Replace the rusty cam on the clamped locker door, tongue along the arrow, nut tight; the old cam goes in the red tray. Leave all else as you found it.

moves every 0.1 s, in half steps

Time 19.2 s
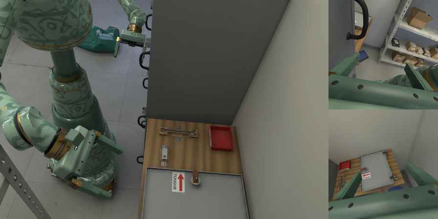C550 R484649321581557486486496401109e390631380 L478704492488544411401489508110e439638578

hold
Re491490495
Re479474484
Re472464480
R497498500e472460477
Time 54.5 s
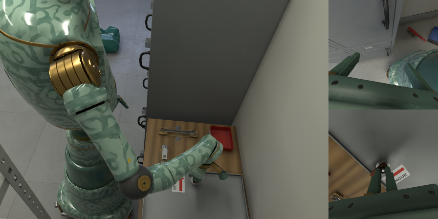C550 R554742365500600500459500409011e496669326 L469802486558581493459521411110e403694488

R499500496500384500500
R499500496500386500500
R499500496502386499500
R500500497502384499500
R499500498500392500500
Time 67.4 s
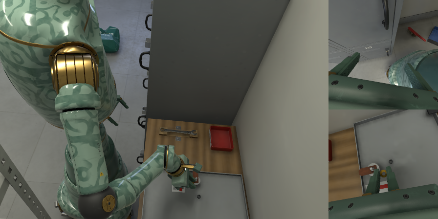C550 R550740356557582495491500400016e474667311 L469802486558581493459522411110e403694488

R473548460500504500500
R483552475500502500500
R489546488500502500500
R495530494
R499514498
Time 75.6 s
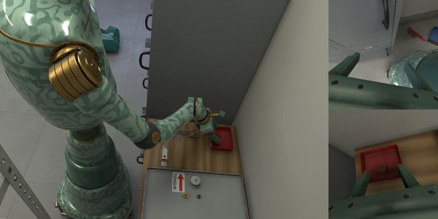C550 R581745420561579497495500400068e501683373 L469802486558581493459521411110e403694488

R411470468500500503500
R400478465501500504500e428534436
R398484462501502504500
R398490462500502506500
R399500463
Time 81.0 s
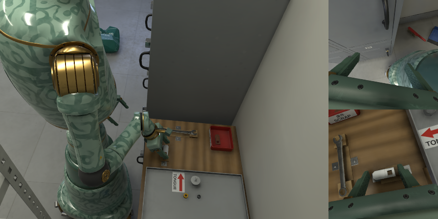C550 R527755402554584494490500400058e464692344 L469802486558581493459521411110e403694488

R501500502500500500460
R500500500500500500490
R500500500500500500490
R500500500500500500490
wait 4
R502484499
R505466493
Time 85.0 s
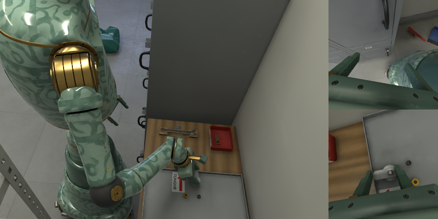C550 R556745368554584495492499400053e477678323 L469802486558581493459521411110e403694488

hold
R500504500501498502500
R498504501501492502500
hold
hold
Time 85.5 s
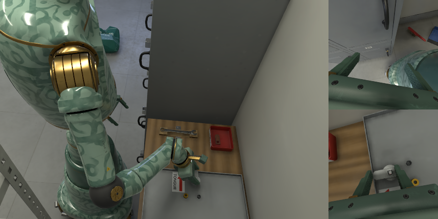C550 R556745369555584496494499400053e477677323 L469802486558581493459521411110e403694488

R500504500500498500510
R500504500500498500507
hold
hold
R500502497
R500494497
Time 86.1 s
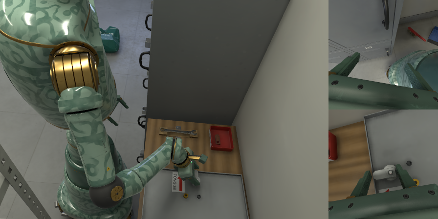C550 R556745369555584496494499400060e477677323 L469802486558581493459521411110e403694488

R496484495501500502474
R488474486
R476472476502502499500
R455482452499502498500
R436492429496502498500
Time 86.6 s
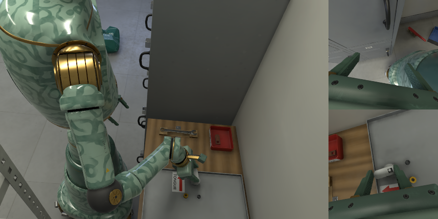C550 R553740366555583498495501400034e474672316 L469803487557582493459521411110e403694488

R437502428497502497500
R454512450
R482508479
R496502495
hold
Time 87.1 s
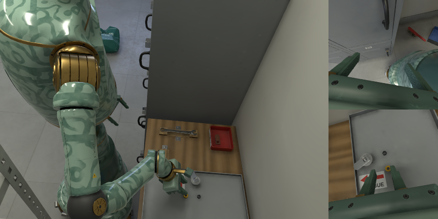C550 R543741354557582497494500400034e468664308 L469802486558581493459521411110e403694488

hold
hold
hold
R502492506497496500534
R505484512494492500500
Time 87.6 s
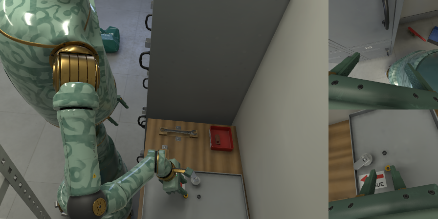C550 R543741354557582497495499400037e468664308 L469802486558581493459521411110e403694488

R508480522492486499500
R514478531489480499500
R517486538486474502500
R517496541484472500500
R517500541486474499500
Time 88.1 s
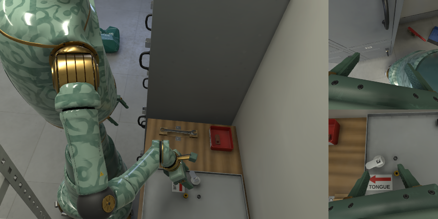C550 R546737363557582498515487402068e474666311 L469802486558581493459521411110e403694488

R514500538486476499500
R512498529489480499500
R507498518493488501500
R502500509497494500500
hold
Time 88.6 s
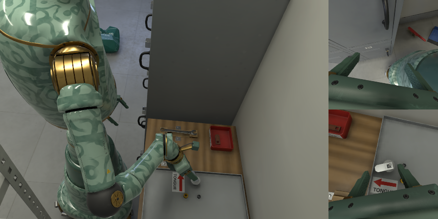C550 R549737369557582499529479407068e478669314 L469802486558581493459521411110e403694488

hold
hold
R507510499498500501500
R516522500498502504500
R520532501498502504500
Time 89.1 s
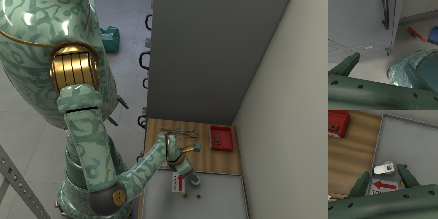C550 R551739369556583499529478407068e479670316 L469802486558581493459521411110e403694488

R523534502498500504500
R518524500
R510514499
hold
hold
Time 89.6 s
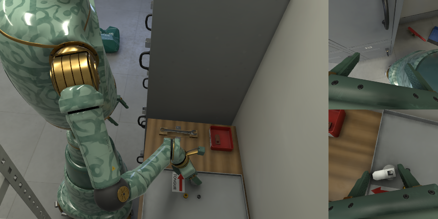C550 R555745369555584498530478407068e481673320 L469802486558581493459521411110e403694488

R500500500500500500460
R500500500500500500460
R498500501500500500460
R498500501500500500490
R500500500500500500490
R500498500500500500490
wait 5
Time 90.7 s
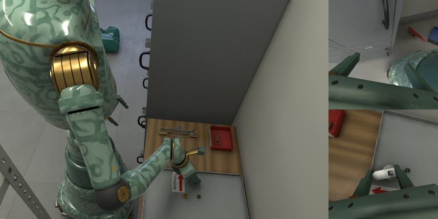C550 R555745369555584498530478407053e481673320 L469802486558581493459521411110e403694488

R500498500504504502500
R502494499507508502500
R504492499511514501500
R506492500514520501500
R506494500514524501500
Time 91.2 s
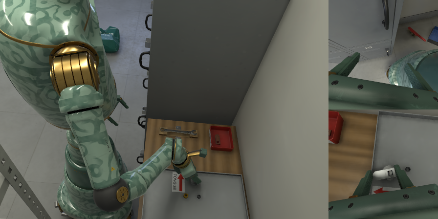C550 R555744369554584499522485404053e480673319 L469802486558581493459521411110e403694488

R504494499513526499500
R503494497511528498500
R503496497511526498500
R504496499511520498500
R503498500507514499500e488510508
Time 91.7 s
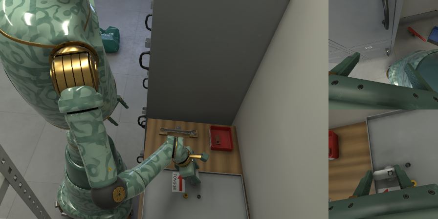C550 R557743369554584496497498400053e478675321 L469802486558581493459521411110e403694488

hold
R500498500502502499500
R500498500
R500500500500500500500
R500500500
R500502500
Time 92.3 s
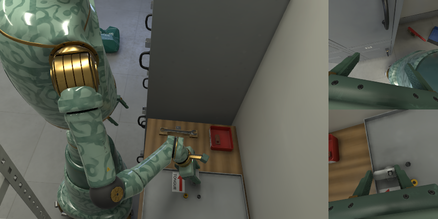C550 R557743368554584496493500400053e477676322 L469802486558581493459521411110e403694488

R500504500500498500500
R498508501
R499510498500498500500
R500508500
R500506500
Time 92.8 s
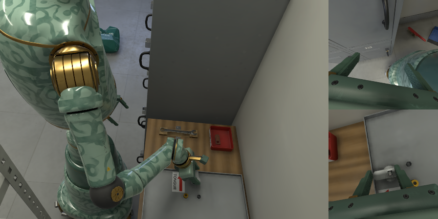C550 R557745368554584497495500400053e477677323 L469802486558581493459521411110e403694488

hold
hold
R500502500500500500511
hold
hold
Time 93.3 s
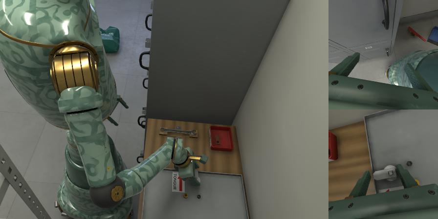C550 R557745369554584497495499400064e477677323 L469802486558581493459521411110e403694488

hold
R502496499
R500488497
R495474494
R485466486
R471470470500500497500
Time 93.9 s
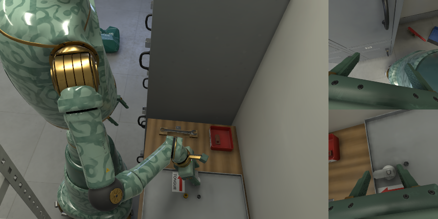C550 R555740367554584497495499400064e477674319 L469802486558581493459521411110e403694488

R452486451500502497500
R444502442500502497470
R446514444
R458520455500502497500
R471520470
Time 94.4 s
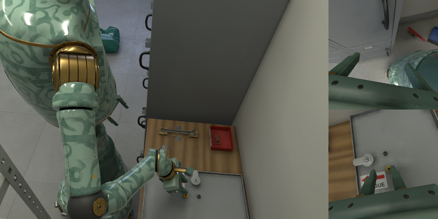C550 R542741354557582497494500400034e468664308 L469802486558581493459521411110e403694488

R483514483e483496493
R493504492e490502498
R499500498
hold
hold
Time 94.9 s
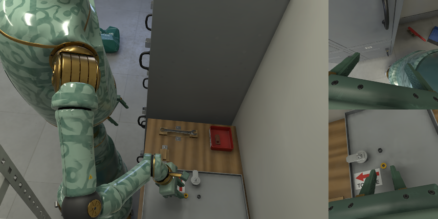C550 R540743351557582496494500400034e465663307 L469802486558581493459521411110e403694488

R508510501
R516524500
R523534499
R527538500
R521528500
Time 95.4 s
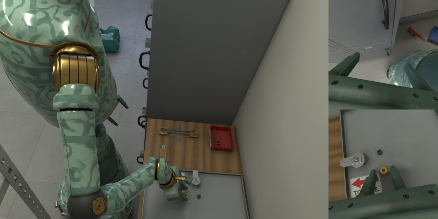C550 R545750351557582496493500400034e468668311 L469802486558581493459521411110e403694488

R510514499
R504504499
hold
R498500501
R498500501500500500466
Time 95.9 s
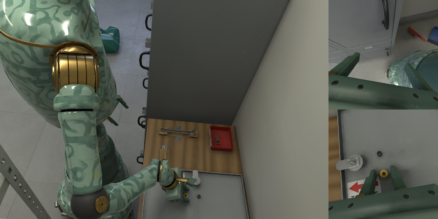C550 R546752351557582496493500400034e468670312 L469802486558581493459521411110e403694488

hold
hold
hold
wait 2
R501482502
R504464505
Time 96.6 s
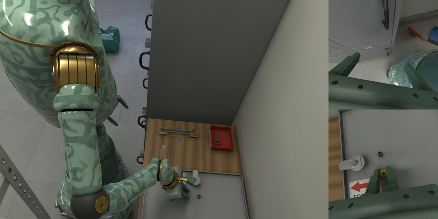C550 R546750351557582496493500400016e468669312 L469802486558581493459521411110e403694488

R513446518
R523438533
R535452549
R543476558
R534494548
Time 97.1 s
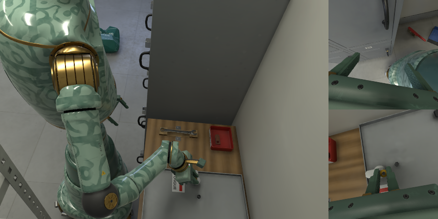C550 R555738363557582496493500400016e475670315 L469802486558581493459521411110e403694488

R519504528
R508504512
hold
hold
R500502500
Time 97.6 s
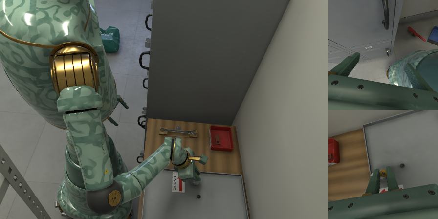C550 R556739365557582496493500400016e476673318 L469802486558581493459521411110e403694488

R500506500
R500514500
R499520498
R497524500
R497530500
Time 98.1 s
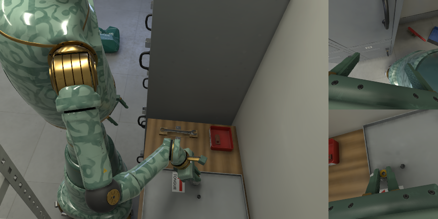C550 R556740365559581496493500400016e476674319 L469802486558581493459521411110e403694488

hold
hold
R497522500
R497514500
R497504500
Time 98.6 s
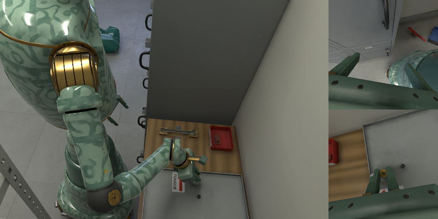C550 R556740365558581496493499400016e476674318 L469802486558581493459521411110e403694488

R497498500
R497496500
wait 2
R500498500
hold
R499500498
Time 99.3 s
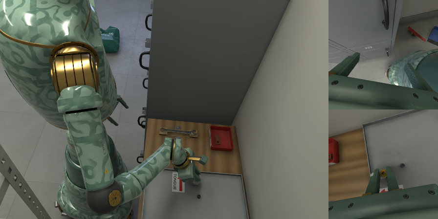C550 R556740365557582496493500400016e476673318 L469802486558581493459521411110e403694488

R499502498
R500504500
R500506500
R500506500
R500504500
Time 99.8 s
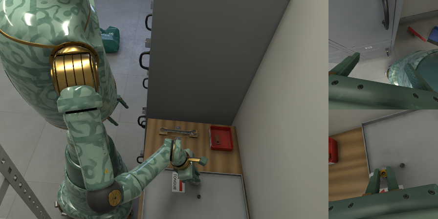C550 R556741365557582496493500400016e476673318 L469802486558581493459521411110e403694488

R500502500
hold
hold
R500504500
R500510500
R500512500
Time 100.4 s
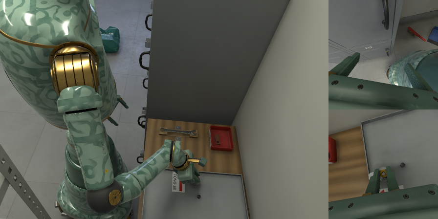C550 R556743365557582496493500400016e476674319 L469802486558581493459521411110e403694488

R500510500e494508508
R500506500
hold
hold
R500500500500500500511
hold
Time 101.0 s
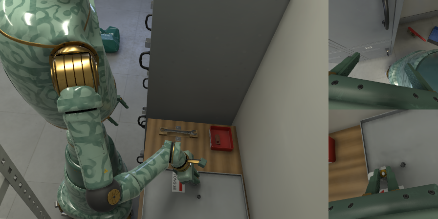C550 R556744365557582496493500400016e475675320 L469802486558581493459521411110e403694488

hold
hold
R500498500
R500490500498498501500
R499480498
R501474492498494510500
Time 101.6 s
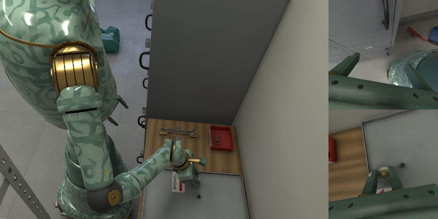C550 R556742365556583496494499400027e476674319 L469802486558581493459521411110e403694488

R501472483493488519500
R503476476491482529500
R503486470490476538500
R502494466491472545500
R501500465494470545500
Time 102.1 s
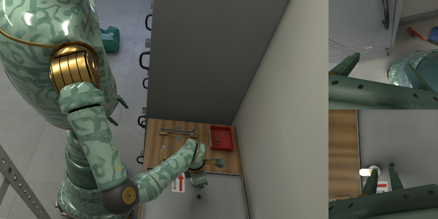C550 R557737357527596498517493402027e487664315 L469802486558581493459521411110e403694488

R502510466496472541500
R502518472498474537500
R501516480501480528500
R501510486500486518500
R499504493499494508500
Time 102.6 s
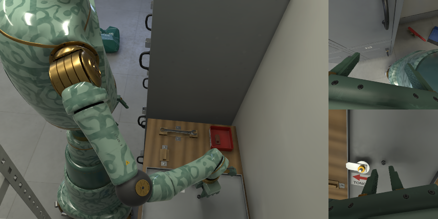C550 R557740351501600500537500407027e495663320 L469802486558581493459521411110e403694488

R499500498500498503500
hold
hold
R500510500
R500522500
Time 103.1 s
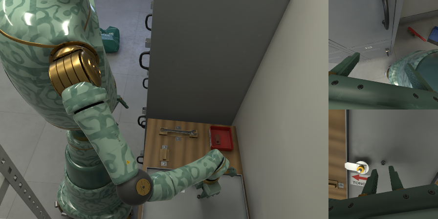C550 R557742351500600500537500407027e496664320 L469802486558581493459521411110e403694488

R501536502500498500500
R503544500500496500500
R503540500
R500530500499498498500
R500520500
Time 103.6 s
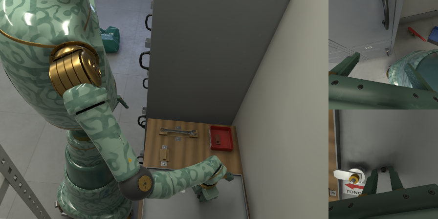C550 R558751351500600500539500408027e496668325 L469802486558581493459521411110e403694488

R500512500
hold
hold
R500498500502500499473
hold
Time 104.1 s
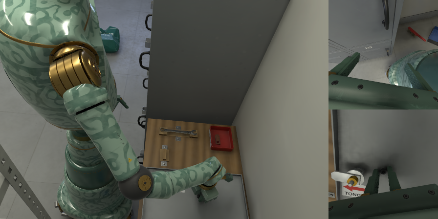C550 R558753351501600500539500408011e496669326 L469802486558581493459521411110e403694488

R500500500500500500500
hold
hold
hold
R498484501
R497466505500496500500
